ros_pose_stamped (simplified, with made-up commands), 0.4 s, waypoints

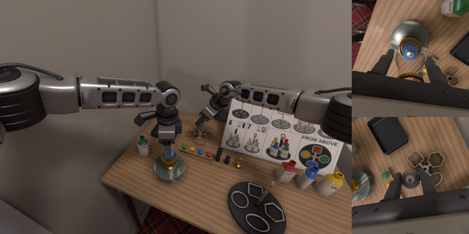R 631 -166 124, 32 35 -88, 74 -68 0, 37. L 476 -14 135, 0 0 -100, 99 -11 0, 68. Base. Camera 127 -8 518, 81 -7 -58, -9 -100 0
right_pose: {position: {x: 0.6312, y: -0.1662, z: 0.1240}, orientation: {x: -0.887, y: -0.389, z: -0.226, w: 0.099}}
right_gripper: {position: 0.0365}
left_pose: {position: {x: 0.4761, y: -0.0135, z: 0.1349}, orientation: {x: 0.744, y: 0.668, z: -0.001, w: 0.002}}
left_gripper: {position: 0.0681}
base: {forward: 0.0000, left: 0.0000, turn_left: 0.000}

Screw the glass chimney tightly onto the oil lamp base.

right_pose: {position: {x: 0.6311, y: -0.1664, z: 0.1238}, orientation: {x: -0.887, y: -0.389, z: -0.226, w: 0.099}}
right_gripper: {position: 0.0336}
left_pose: {position: {x: 0.4761, y: -0.0135, z: 0.1355}, orientation: {x: 0.396, y: 0.918, z: -0.002, w: -0.002}}
base: {forward: 0.0001, left: 0.0000, turn_left: 0.000}
